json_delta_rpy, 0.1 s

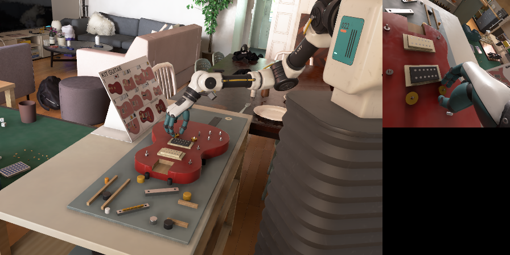R 404 -413 73, 0 -2 -100, 93 37 -1, 26, tips 15 26 124, 24 67 125, 6 67 125, -10 40 66, -21 40 59. Base. Camera 611 739 604, -20 -90 -40, -98 18 9

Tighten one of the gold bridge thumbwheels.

{"arm": {"rotation": {"roll": 0.0, "pitch": 0.1, "yaw": 8.9}}}
